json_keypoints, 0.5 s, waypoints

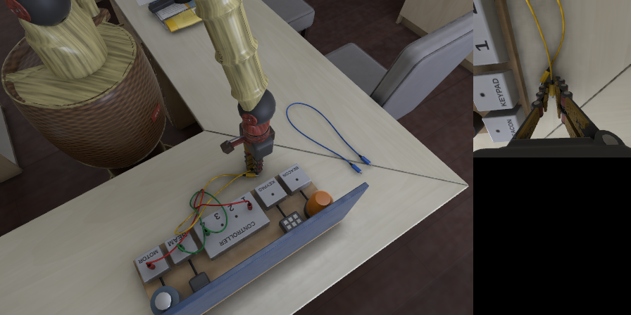R 547 -98 19, -1 0 -100, -67 74 0, 12. Base. Camera 634 -512 814, -16 47 -87, 97 24 -5
{"arm": {"points": [547.5, -97.9, 139.2, 557.5, -109.5, 19.1, 536.3, -85.9, 19.3]}, "base": [0.0, 0.0, 0.000]}

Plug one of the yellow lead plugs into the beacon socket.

{"arm": {"points": [548.0, -98.6, 156.7, 553.9, -105.7, 36.7, 540.5, -90.8, 36.8]}}
